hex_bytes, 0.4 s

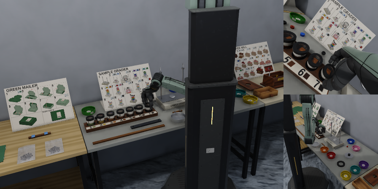R -10 883 1713, 0 100 0, -43 -1 90, 66, tips 19 13 148, 31 98 150, 8 98 149, -13 50 75. Base. Camera 957, -3 42 91, 100 6 0

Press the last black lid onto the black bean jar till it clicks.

7FC80173E8008008006E48008008008008008008008008008017F2814800800800
